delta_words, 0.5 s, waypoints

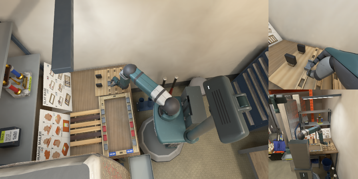R -271 1548 741, -57 81 -13, -11 7 99, 6, tips 15 32 125, 15 61 125, 6 43 74. Base. Camera 1640, -3 91 40, 100 3 0

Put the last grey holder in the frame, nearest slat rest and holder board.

R left 18 down 11 away 19 tipaway 1 open 1t500500500i500500500m500500500 B500500500
